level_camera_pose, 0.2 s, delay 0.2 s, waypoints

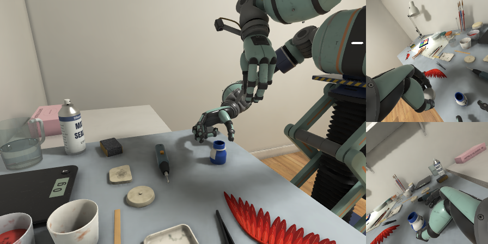R 94 236 533, -1 40 -91, -100 -1 0, 66, tips 15 6 125, 24 87 125, 6 87 126, -10 40 66. L 158 104 479, 0 100 0, -1 0 100, 27, tips 15 -24 124, 24 -66 125, 6 -66 125, -10 -43 55. Camera 283, 0 34 94, 100 -1 0
R524559383499540409400499500066t500500500i500500500m500500500r500500500 L540526370500600500499500600027t500500500i500500500m500500500r500500500

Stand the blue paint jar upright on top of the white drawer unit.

R524560381499540409400499500060t500504500i500497500m500495500 L539526370501600500500500600013t503472491i497515495m500513495
